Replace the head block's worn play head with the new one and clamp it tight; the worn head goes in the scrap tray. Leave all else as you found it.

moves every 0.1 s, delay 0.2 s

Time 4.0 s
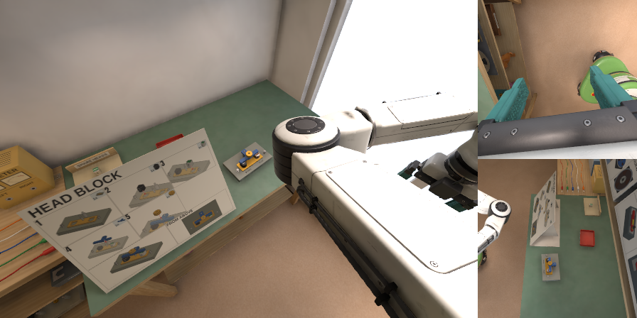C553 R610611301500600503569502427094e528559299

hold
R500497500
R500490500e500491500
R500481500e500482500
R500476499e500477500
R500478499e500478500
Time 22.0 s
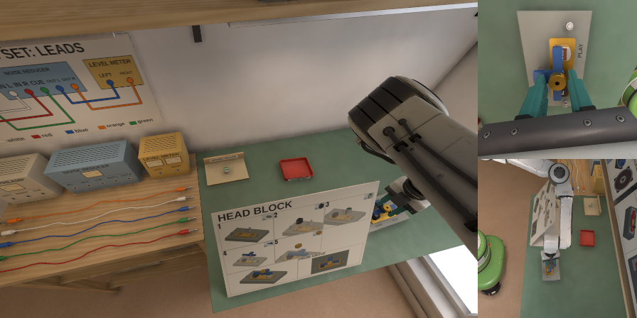C553 R626655313500600500540500408033e560548306

R500500500
R500500500500500500486
hold
hold
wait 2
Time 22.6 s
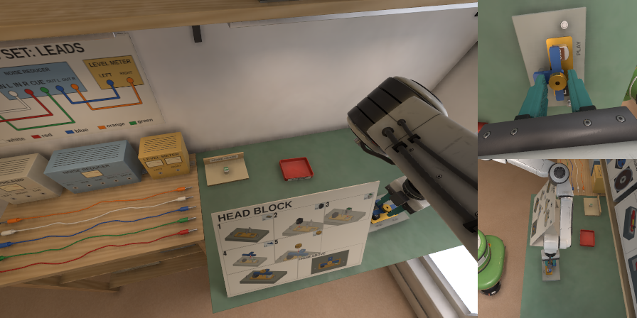C553 R626655313500600500536500407033e560548306

hold
R500500500500496500500
R500500500500478500493e500499500
R500500500500458500500
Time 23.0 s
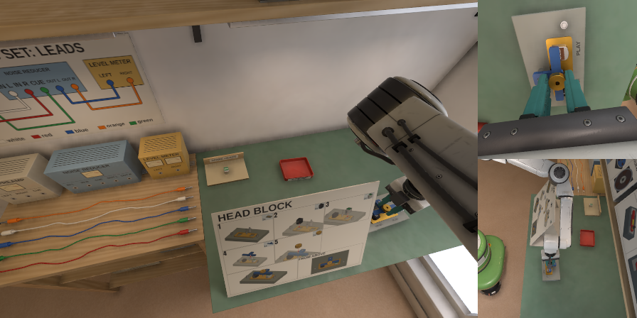C553 R626655313500600500536500407025e560548306

R500500500500448500500e500499500
R500500500500446500500
R500500500500446500500
R500500500500446500500e497502499
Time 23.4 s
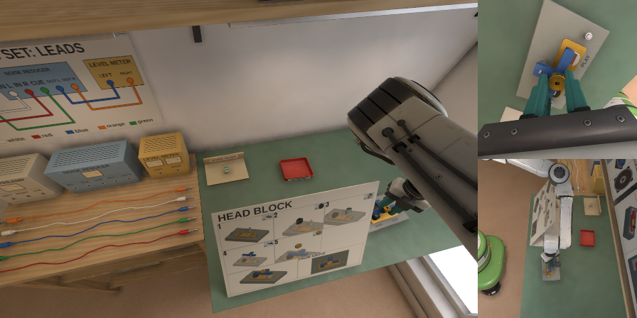C553 R626655313500600500577500436025e560549306

R499500500500446500500
R499500500500446500500e499500500
R499500500500446500500
R499500500500446500500e499501500
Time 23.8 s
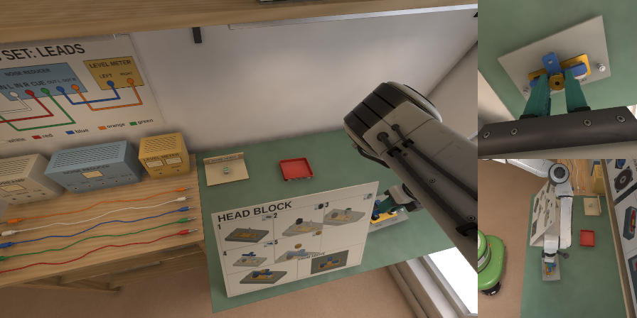C553 R626656313500600500598500520025e559550306

R499500500500446500500
R499500500500446500500
R499500500500446501500e500501500
R499500500500446501500
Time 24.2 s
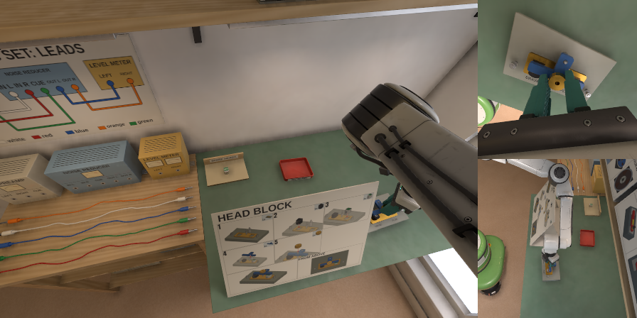C553 R627656313500600500562500578025e558551306

R499500500500446501500
R499500500500446500500e498502499
R499500500500446500500
R499500500500446500500e500501500
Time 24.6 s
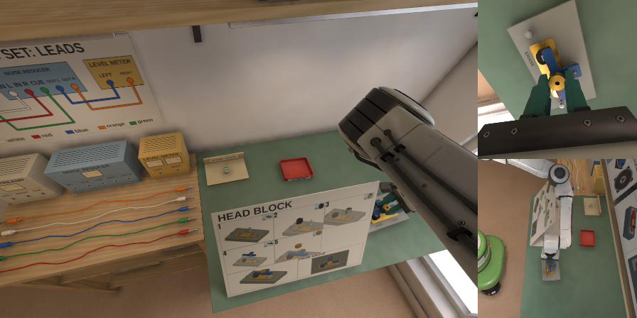C553 R627655313500600500488500599025e557552305

R499500499500446500500
R499500499500446500500
R499500499499446500500e498504499
R499500499499446500500
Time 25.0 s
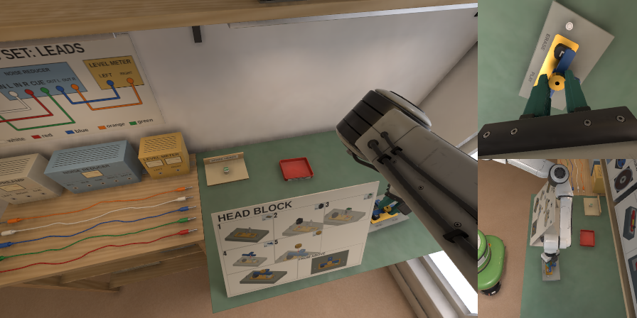C553 R627655313500600501415500553025e557553305

R499500499499446500500
R499500499500446500500e496506498
R499500499500446500500e498503499
R499500499500446500500
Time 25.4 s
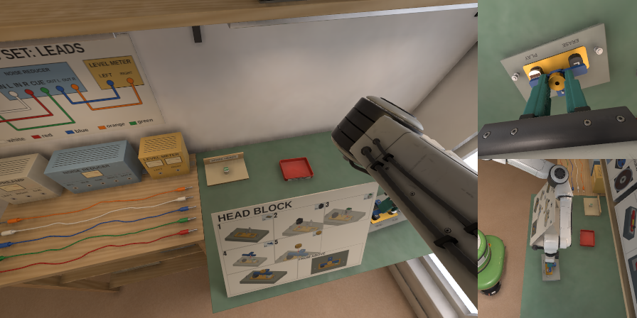C553 R626655313500600500403500476025e555555304

R500500499500446500500e497505498
R500500499499446500500
R500500499500446500500e497505498
R500500500500450500500
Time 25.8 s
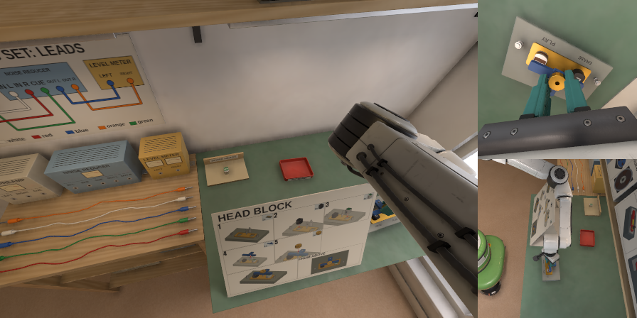C553 R626655313500600500441500419025e555557304

R500500500500468500500
R500500500500488500500
hold
hold
